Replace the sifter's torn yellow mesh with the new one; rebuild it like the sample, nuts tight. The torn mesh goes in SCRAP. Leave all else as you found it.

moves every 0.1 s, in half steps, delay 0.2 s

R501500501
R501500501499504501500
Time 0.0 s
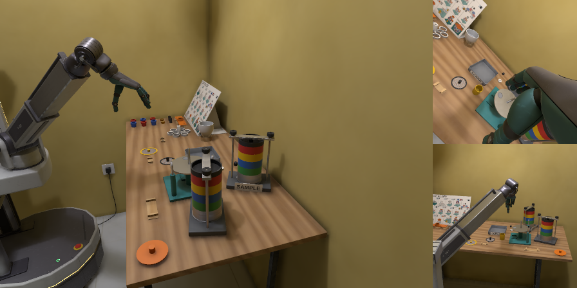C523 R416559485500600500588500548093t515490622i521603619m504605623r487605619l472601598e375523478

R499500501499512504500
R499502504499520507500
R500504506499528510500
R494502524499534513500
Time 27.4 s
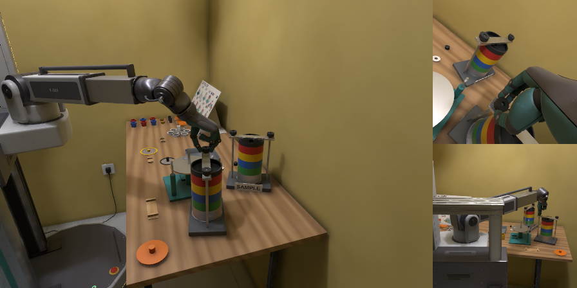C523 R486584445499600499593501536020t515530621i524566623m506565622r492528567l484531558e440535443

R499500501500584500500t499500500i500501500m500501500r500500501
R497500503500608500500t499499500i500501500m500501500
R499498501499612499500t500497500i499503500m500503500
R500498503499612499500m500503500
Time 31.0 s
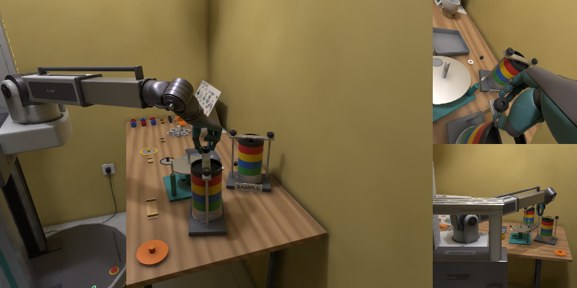C523 R486583445500600500570500571031t515525622i524572623m506570623r492529570l484530560e447535434

R497498503500610500500i500499500m501500500l499502507
R497498503499612499500i500499500r500501503l500501503
R499498504496610499500r500500501l500501502
R502498504496610499500r500500501l500501502
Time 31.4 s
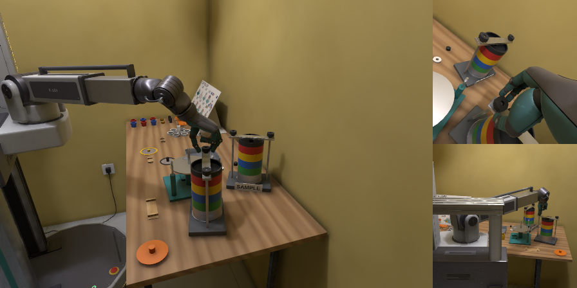C523 R486584445498600501599501517032t515525622i524572623m506571623r491531576l482531567e438535446

R502498504496612499500
R502498504497612500500
R502498504497612500500l500500501
R503498503497612500500t500502500i500499500m500498500l500500501
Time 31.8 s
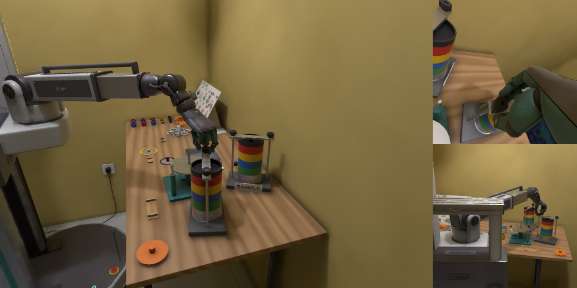C523 R485584445499600501579502439031t515524622i524571623m507571623r491531578l482532569e438535466

R504498504497612500500t500504500i500497500m500496500
R504498504496612502500l500500501
R503500503497612503500t500504500i500497500m500496500
R503500503497570503500t500503500i500497500m500496500
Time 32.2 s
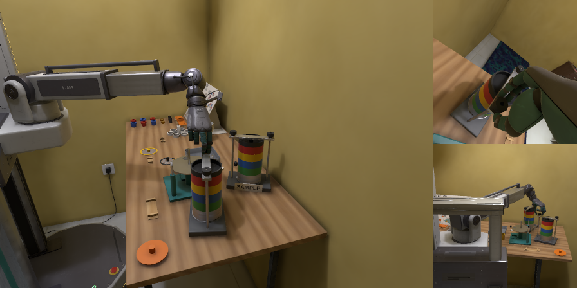C523 R486583445500600501508501400029t515526622i524570623m507569623r491531579l482532570e455535477

R501498501500484503500t501499500i500497500
R500498500501416501500i500497500m500501500
R499498499500392500500t501504499i499500500m500498499r500500499
R500500500500388500500t501511497i499496499m500495498r500499496l501500498
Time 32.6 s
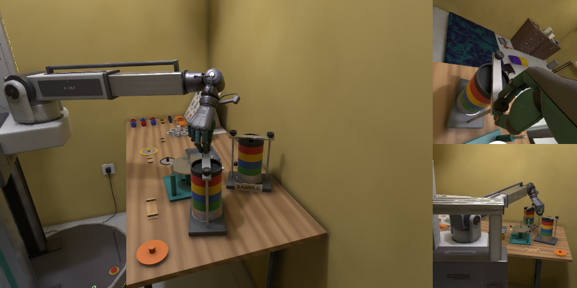C523 R486583446500600500468500405023t515528622i524567623m507566623r491531579l482532570e467535477

R500500500500388500500t501518495i499493498m499491497l501499496
R500500500500388500500t501517494i499491498r500499496l502499496
R501500499501388499500m499491497r500499496l502499496
R503500497501390499500t500515495i499491498r500499496l502500496
